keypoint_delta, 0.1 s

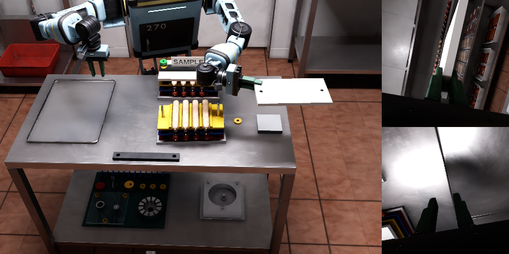R -403 1007 1394, 0 100 0, -100 0 6, 28. L 221 976 1251, 94 1 -33, -1 100 0, 12. Base. Camera 1228, -2 69 73, 100 3 0

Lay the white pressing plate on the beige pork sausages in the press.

R499500501500500500500500500 L499500501501484500500508500 B484466500
